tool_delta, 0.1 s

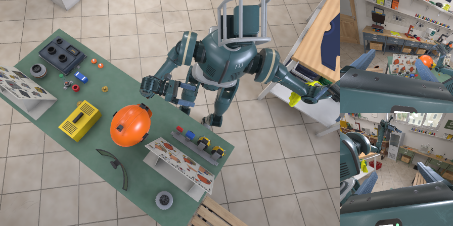R 153 938 460, 98 10 -20, -14 -43 -89, 110. L 707 847 373, -76 15 -63, -65 -3 76, 110. Base. Camera 1466, 5 93 37, 100 -5 0

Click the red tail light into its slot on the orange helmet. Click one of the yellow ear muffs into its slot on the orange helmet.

R492498500499498501495 L493502510498498500497 B500500500
